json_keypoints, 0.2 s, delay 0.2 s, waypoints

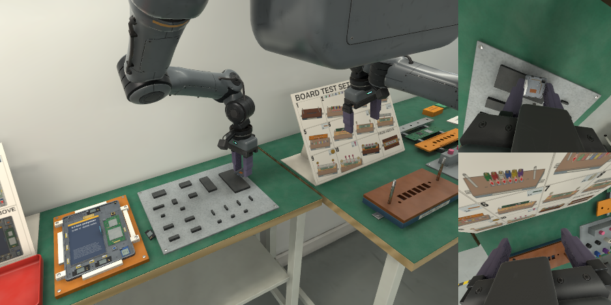R 238 -351 175, 1 -20 -98, -4 -98 20, 94. L 373 7 47, 0 0 -100, -97 -24 0, 38. Base. Camera -362 405 587, 78 -38 -49, -46 -89 -6
{"right": {"points": [237.6, -326.1, 292.0, 240.7, -294.9, 162.9, 236.1, -406.4, 186.1]}, "left": {"points": [373.2, 7.4, 167.2, 345.3, 0.3, 47.2, 401.2, 14.3, 47.1]}, "base": [0.0, 0.0, 0.000]}

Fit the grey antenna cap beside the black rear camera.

{"right": {"points": [237.6, -326.6, 292.8, 241.1, -295.0, 163.8, 235.7, -406.6, 186.7]}, "left": {"points": [388.3, 84.7, 172.7, 365.6, 71.4, 52.6, 411.3, 98.0, 52.7]}, "base": [0.7, 0.0, 0.000]}
